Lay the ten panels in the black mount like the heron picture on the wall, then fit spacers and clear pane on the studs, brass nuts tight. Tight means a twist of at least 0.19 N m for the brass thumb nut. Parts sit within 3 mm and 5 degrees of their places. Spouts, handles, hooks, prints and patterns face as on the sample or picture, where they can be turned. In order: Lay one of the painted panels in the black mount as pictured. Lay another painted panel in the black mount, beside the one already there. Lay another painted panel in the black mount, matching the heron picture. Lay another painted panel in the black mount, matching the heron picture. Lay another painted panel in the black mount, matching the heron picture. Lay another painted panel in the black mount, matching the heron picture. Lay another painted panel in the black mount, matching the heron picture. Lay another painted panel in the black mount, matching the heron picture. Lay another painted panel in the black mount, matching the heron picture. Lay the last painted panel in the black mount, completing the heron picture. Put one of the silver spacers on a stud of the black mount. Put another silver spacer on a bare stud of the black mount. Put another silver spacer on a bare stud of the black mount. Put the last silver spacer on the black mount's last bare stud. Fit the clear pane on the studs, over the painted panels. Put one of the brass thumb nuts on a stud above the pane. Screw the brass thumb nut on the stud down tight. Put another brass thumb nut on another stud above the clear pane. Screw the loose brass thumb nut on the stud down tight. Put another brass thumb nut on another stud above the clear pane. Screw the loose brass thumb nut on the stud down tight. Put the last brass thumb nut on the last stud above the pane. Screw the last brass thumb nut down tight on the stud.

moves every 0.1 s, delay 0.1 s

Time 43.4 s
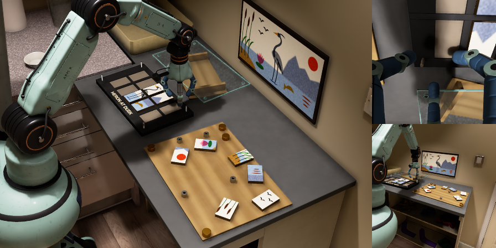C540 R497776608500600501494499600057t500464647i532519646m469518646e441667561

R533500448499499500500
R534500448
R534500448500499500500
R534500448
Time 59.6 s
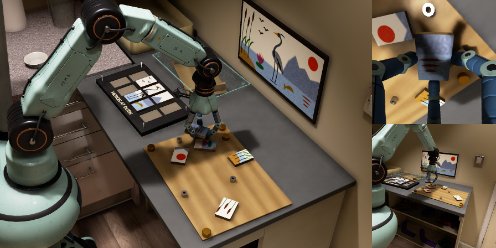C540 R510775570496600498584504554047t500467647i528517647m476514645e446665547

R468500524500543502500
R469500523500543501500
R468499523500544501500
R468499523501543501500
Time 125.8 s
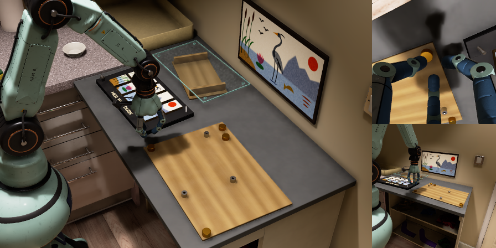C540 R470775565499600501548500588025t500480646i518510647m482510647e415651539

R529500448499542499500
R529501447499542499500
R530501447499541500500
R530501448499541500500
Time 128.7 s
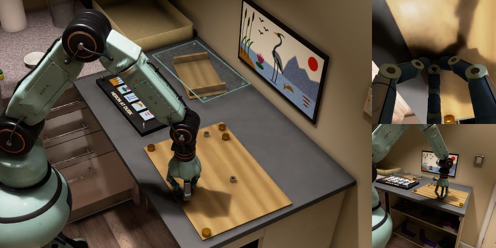C540 R498789513500600500594500465014t500485647i513507647m487508647e439663523

Rt500508496i488494493
hold
hold
R500493500i489494494
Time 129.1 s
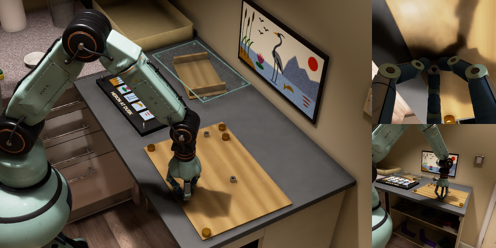C540 R498789513500600500594500465013t500486646i512507646m488507646e439663523

R499484502
R496473509499501499500
R491467520
R484476535
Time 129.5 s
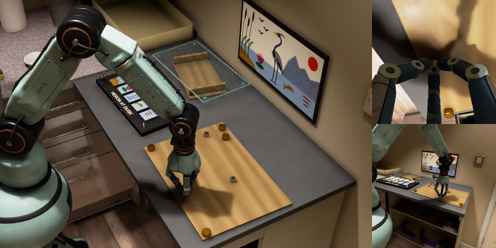C540 R497782515501600500594499465013t500486646i512507646m487507646e435660525

R478489547
R476498552500501501500
R475500553
R475500553501501500500
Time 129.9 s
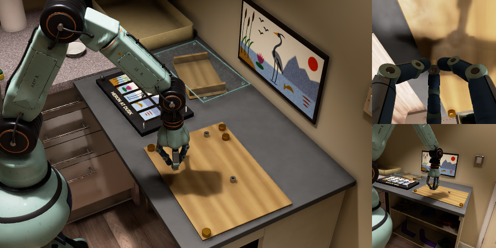C540 R489775533501600499593499464013t500486646i512507646m487507646e425654532

R475500553501501500500
R475500554
R476500553501501501500
R475500553501502500500
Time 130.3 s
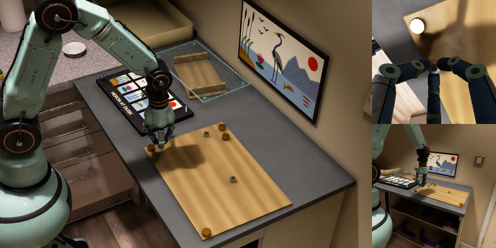C540 R477775559501600499593499463013t500486646i512507646m487507646e418652540

R475501553
R477502550i490494494m510495495
R480503544501501501500
R486506531
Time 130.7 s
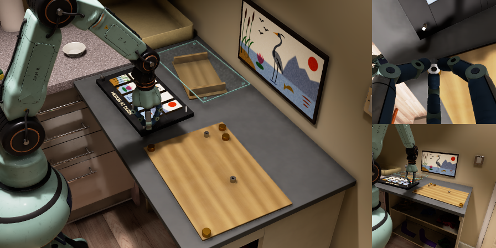C540 R466776582501600499592498461013t500486646i512507646m487507646e416653546

R492508517
R497506508
hold
hold
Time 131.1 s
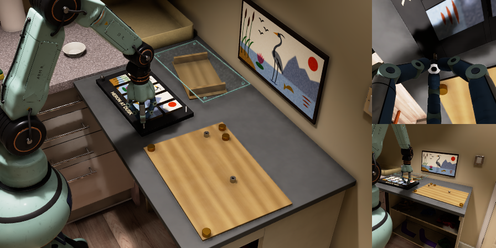C540 R463778589500600500592499460013t500486646i512507646m487507646e417654549

hold
R501500499
R502501498
R502502498
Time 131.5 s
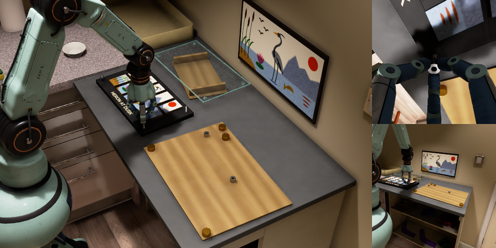C540 R463778588500600500592500460013t500486646i512507646m487507646e417654549

R501503499
R500504500
R500505500
R500505500
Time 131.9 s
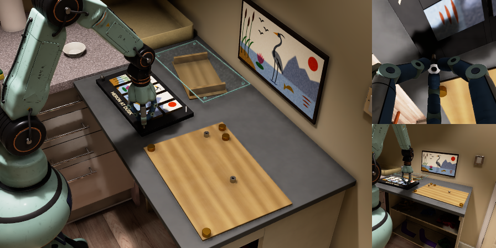C540 R464780588500600500592500460012t500486646i512507646m488507646e418654550

R500506500
R500506500
R500505499
R500505499
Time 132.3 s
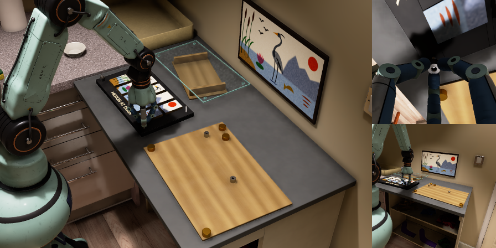C540 R463782588500600500592500460013t500486646i512507646m488507646e419655551

R500506499
R501506499
R501505499
R500505499
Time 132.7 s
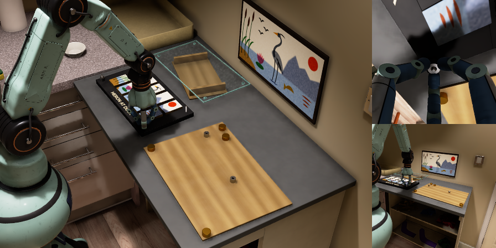C540 R464785588500600500592500460013t500485646i513506646m488507646e421656552

R500506499
R500505500
hold
R500500500t500509495i491494495
